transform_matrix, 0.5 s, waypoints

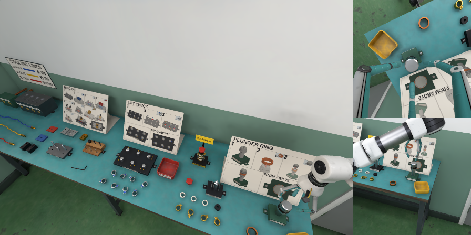R 478 -502 190, 0 1 -100, 94 35 0, 64, tips 0 -38 200, 33 19 199, -33 19 199. Base. Camera 140 -6 1012, 72 5 -69, 6 -100 -1
matrix: -0.351 0.936 0.001 0.478 0.936 0.351 0.005 -0.502 0.005 0.003 -1.000 0.190; gripper: 0.064; thumb: 0.000 -0.038 0.200; index: 0.033 0.019 0.199; middle: -0.033 0.019 0.199
base: 0.000 0.000 0.000

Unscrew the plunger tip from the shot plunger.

matrix: -0.288 0.958 0.000 0.477 0.958 0.288 0.001 -0.503 0.001 0.000 -1.000 0.136; gripper: 0.056; thumb: 0.000 -0.033 0.199; index: 0.028 0.016 0.199; middle: -0.028 0.016 0.199
